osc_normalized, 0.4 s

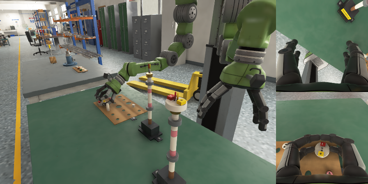R 704 4 23, 81 24 -54, 28 -96 0, 0, tips 18 -10 130, 18 3 130, -18 27 130, -18 -28 130. L 376 509 156, 15 3 -99, 82 -56 10, 126, tips 18 74 147, 18 -74 147, -18 -74 147, -18 74 147. Base. Camera 718 785 404, -27 -87 -41, -95 31 -4

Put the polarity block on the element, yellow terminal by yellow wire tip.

[0.007, -0.028, -0.004, 0.009, 0.001, -0.422, 1.00, 0.000, 0.000, 0.000, 0.000, 0.000, 0.000, 0.000, 0.000, 0.000, 0.000, 0.000, 0.000, -0.001, 0.002, -0.001, 0.000, 0.000, 0.000, -1.00, 0.000, 0.000, 0.000, 0.000, 0.000, 0.000, 0.000, 0.000, 0.000, 0.000, 0.000, 0.000, 0.000, 0.000, 0.000]
